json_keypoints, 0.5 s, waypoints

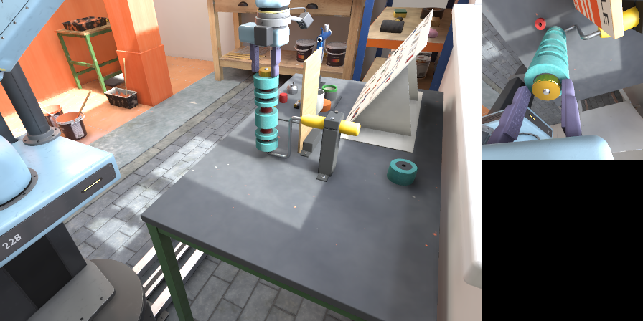R 498 438 233, 0 0 -100, 98 -20 0, 42. Camera 759 -153 452, -42 70 -58, 87 48 -5
{"arm": {"points": [497.6, 438.0, 353.0, 467.3, 444.1, 233.0, 528.2, 431.6, 233.1]}}

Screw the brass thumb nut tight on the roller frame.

{"arm": {"points": [490.3, 457.1, 353.1, 471.0, 432.2, 233.2, 509.6, 480.9, 233.0]}}
